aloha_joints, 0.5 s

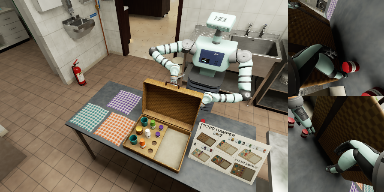R joints 59 72 -66 130 66 -74 85, 420 -188 1031, 0 0 -100, 96 29 0, 48, tips 13 9 105, 18 70 105, 4 70 105. L joints 41 27 -57 96 45 -64 12, 475 13 896, 36 15 -92, -39 92 0, 59, tips 13 -3 104, 18 -75 105, 3 -75 105. Torso joints 349. Base. Camera 1365 89 1944, -61 -37 -70, -48 87 -5
[0.722, 0.472, -0.988, 1.672, 0.782, -1.114, 0.214, 0.73, 0.013, -0.003, 0.104, 0.018, -0.075, 0.105, 0.003, -0.075, 0.105, 1.025, 1.258, -1.159, 2.276, 1.150, -1.291, 1.487, 0.60, 0.013, 0.009, 0.105, 0.018, 0.070, 0.105, 0.004, 0.070, 0.105, 0.349, 0.000, 0.000, 0.000]

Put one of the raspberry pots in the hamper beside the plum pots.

[0.713, 0.461, -1.000, 1.604, 0.756, -1.036, 0.168, 0.74, 0.013, -0.003, 0.104, 0.018, -0.076, 0.105, 0.003, -0.075, 0.105, 1.025, 1.258, -1.159, 2.276, 1.150, -1.291, 1.487, 0.60, 0.013, 0.008, 0.105, 0.018, 0.070, 0.105, 0.004, 0.071, 0.105, 0.349, 0.000, 0.000, 0.000]
